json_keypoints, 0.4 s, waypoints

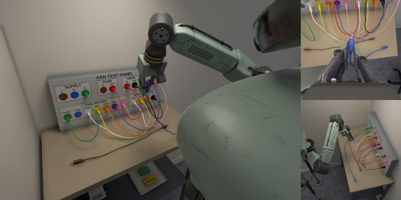R 602 -19 288, 43 -10 -90, -11 -99 6, 12. Base. Camera 122 272 529, 74 -49 -46, -52 -85 7
{"arm": {"points": [550.6, -7.7, 395.8, 603.7, -3.5, 287.1, 600.3, -35.3, 288.9]}, "base": [0.0, 0.0, 0.000]}

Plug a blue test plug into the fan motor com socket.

{"arm": {"points": [614.0, 129.0, 373.8, 656.8, 130.7, 261.3, 656.4, 110.4, 262.7]}, "base": [0.0, 0.1, 0.000]}
